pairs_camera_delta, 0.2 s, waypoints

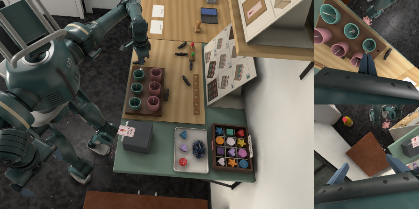R -328 202 704, -4 54 84, 48 -73 49, 110. L -78 -205 1171, -2 54 84, -36 -79 50, 1. Base. Camera 1031, 4 -54 -84

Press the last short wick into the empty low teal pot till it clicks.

R: position x=+0 y=+0 z=+0 | L: position x=-13 y=+14 z=+29 rotation rx=+0.2 ry=-0.7 rz=+0.1 grip=-1 | base forward=+0 left=-1 turn_left=+0.0
